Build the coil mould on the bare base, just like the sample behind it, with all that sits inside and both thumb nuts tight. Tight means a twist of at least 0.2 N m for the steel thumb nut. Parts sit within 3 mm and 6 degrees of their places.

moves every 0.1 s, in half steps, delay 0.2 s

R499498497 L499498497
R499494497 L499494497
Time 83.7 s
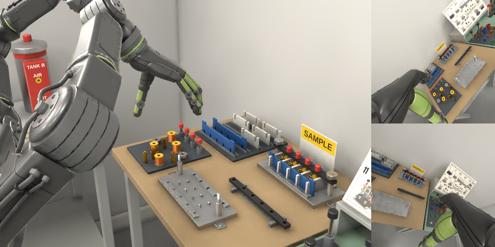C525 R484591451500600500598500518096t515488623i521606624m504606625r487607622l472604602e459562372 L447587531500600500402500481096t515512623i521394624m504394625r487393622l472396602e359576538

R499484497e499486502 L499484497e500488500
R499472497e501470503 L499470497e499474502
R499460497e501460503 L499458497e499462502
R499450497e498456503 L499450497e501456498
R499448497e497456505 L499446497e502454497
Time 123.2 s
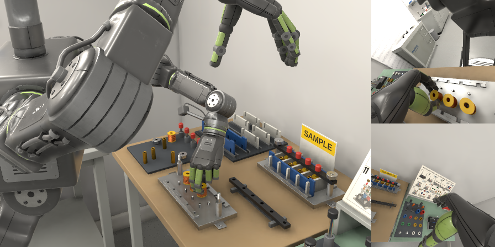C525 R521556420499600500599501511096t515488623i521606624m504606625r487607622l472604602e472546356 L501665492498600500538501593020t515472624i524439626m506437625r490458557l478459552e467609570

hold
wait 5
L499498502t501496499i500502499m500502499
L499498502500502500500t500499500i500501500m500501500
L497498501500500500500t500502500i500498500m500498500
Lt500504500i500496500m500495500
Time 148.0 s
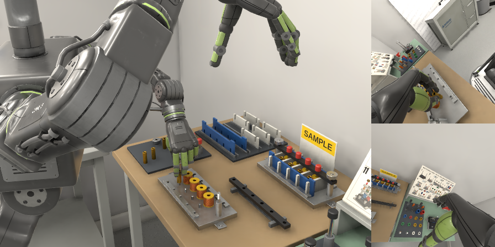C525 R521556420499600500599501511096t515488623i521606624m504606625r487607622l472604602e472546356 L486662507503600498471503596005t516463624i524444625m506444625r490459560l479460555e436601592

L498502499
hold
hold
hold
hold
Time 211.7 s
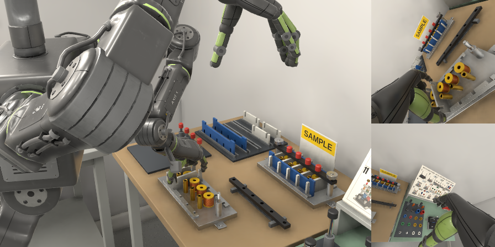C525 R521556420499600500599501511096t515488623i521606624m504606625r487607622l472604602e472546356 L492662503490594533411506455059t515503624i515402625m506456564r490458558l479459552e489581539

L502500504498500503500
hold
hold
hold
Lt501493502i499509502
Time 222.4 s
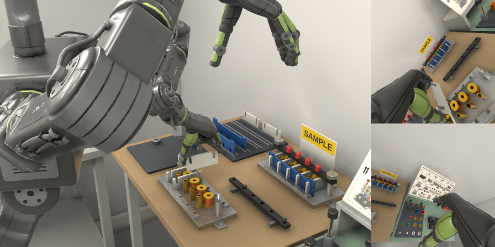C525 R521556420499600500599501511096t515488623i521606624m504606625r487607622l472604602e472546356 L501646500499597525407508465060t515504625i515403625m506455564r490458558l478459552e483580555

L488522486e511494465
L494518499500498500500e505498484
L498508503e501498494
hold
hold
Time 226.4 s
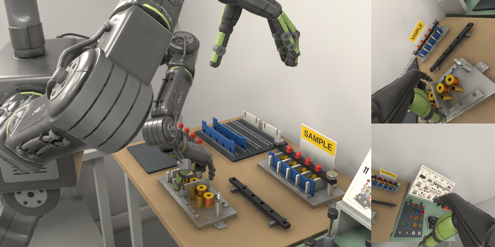C525 R521556420499600500599501511096t515488623i521606624m504606625r487607622l472604602e472546356 L497662494490597523411502454060t514504625i515402625m506455564r490458558l478459552e489586541

hold
hold
hold
hold
Lt500497501i500503501
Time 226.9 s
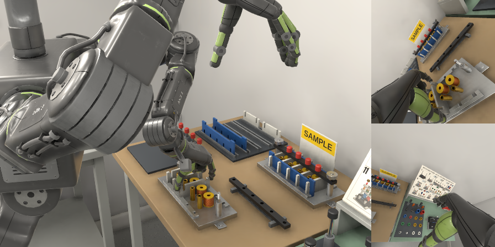C525 R521556420499600500599501511096t515488623i521606624m504606625r487607622l472604602e472546356 L497662494490597523411502454060t514504625i515403625m506455564r490458558l478459552e489586541

Lt500499500i500500501
Lt500502500i500498500
L497498501500498500500t500504499i500497499
Lt500507499i500493498m500501503r500500502l500500502
L496496502t501506498i501491497m500501505r500502503l501502503e501492498
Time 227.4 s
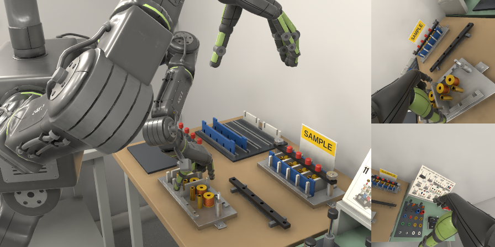C525 R521556420499600500599501511096t515488623i521606624m504606625r487607622l472604602e472546356 L497662494490597523411502454063t514506625i515401626m506455564r490458558l478459552e489586541

L496482502500502500500t501504499m500500506r500501506l501502505e503468495
L499460502i500497499m500500506e501444494
L499440502m500500505r500500504l500500503e497438501
L497428501l500500502e492434505
L497422501r500500502l500500502e488426500
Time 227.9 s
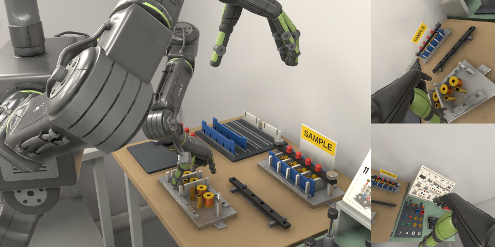C525 R521556420499600500599501511096t515488623i521606624m504606625r487607622l472604602e472546356 L497656494490597523411502454071t515512623i515395624m506456572r490459564l479461557e489579540

L496430502e485424498
L499440502e482426499
L497450501e485448502
L497462501e489472503
L498474503
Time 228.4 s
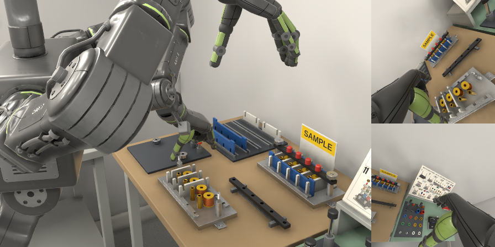C525 R521556420499600500599501511096t515488623i521606624m504606625r487607622l472604602e472546356 L497639494490597523411502454072t515512623i515394624m506456574r490460566l479461559e486559540

L498486503
hold
hold
B500500499
B500500491
B500500476
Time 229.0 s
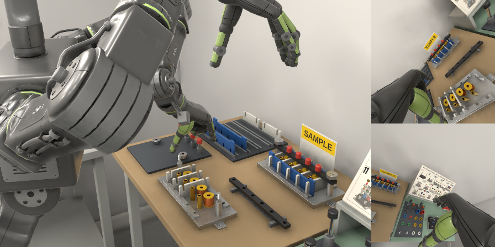C525 R521556420499600500599501511096t515488623i521606624m504606625r487607622l472604602e472546356 L497634494490597523411502454072t515512623i515394624m506456574r490460566l479461559e484555541

B499500459
B499499446
B499499438
B499499433
B498499435
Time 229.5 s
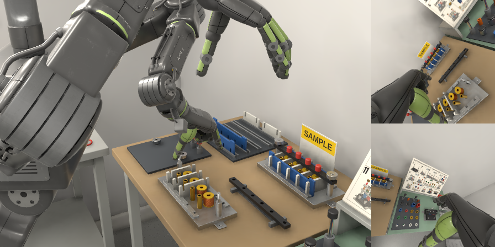C525 R514556405499600500600501497096t515488623i521606624m504606625r487607622l472604602e459546350 L500634482493597525406502467072t515512623i515394624m506456574r490459566l479461559e492555532

B499499442
L498498503 B499499451
B499500465
B499500481
hold
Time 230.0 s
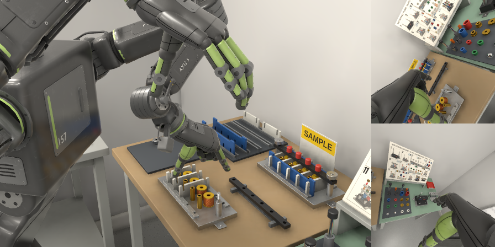C525 R498556382499600500597501476096t515488623i521606624m504606625r487607622l472604602e431546341 L502634461499597526401502488072t515512623i515394624m506456574r490459566l479461559e505555510

hold
hold
hold
hold
hold
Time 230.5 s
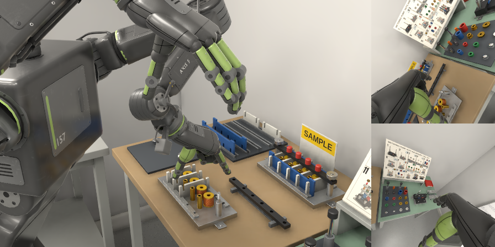C525 R496556381499600500596501474096t515488623i521606624m504606625r487607622l472604602e427546340 L502634459499597526401502490072t515512623i515394624m506456574r490459566l479461559e506555507

hold
hold
L513504545500510500500t500498501i500503501
L527508588500520500500
L532510607500524500500e486500634
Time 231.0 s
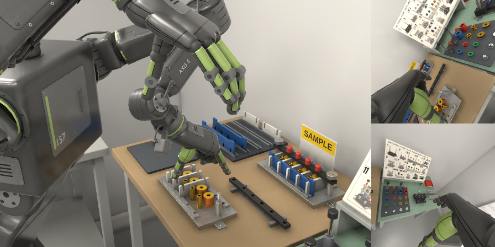C525 R496556381499600500596501474096t515488623i521606624m504606625r487607622l472604602e427546340 L502634460500597526400502491072t515512623i515394624m506456574r490460566l479461559e506555507

L533510605502524501500e472502637
L533510601502522501500e459512641
L533510597500522500500e442534649
L536510596501524498500e423566661
L535510598501524498500e401588651
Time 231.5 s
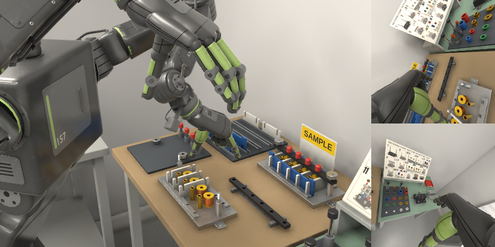C525 R496556381499600500596501474096t515488623i521606624m504606625r487607622l472604602e427546340 L512637488504596526401500513068t515510624i515397625m506456574r490459566l479461559e501556542

L529510603503522499500e380592636
L523510607503522499500e364582612
L521510606501524498500
L522508604501524498500
L524508600502522497500
